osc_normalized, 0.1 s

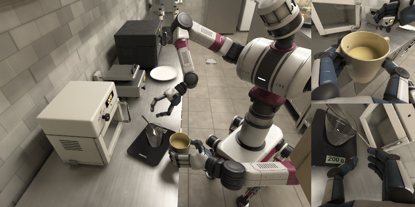R 651 -256 115, 87 -14 -47, 27 -67 69, 22, tips 0 -21 145, 23 19 147, 0 19 147, -23 19 147. L 697 -37 86, 12 -96 -24, -99 -12 0, 76, tips 0 49 145, 23 -43 146, 0 -44 146, -23 -45 148. Camera 1036 310 718, -44 -64 -63, -79 60 -6

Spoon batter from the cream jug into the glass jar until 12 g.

[0.014, 0.000, -0.004, -0.135, -0.077, 0.034, 0.65, 0.000, 0.000, 0.000, 0.000, 0.000, 0.000, 0.000, 0.000, 0.000, 0.000, 0.000, 0.000, 0.000, 0.000, 0.000, 0.000, 0.000, 0.000, 0.04, 0.000, 0.000, 0.000, 0.000, 0.000, 0.000, 0.000, 0.000, 0.000, 0.000, 0.000, 0.000]
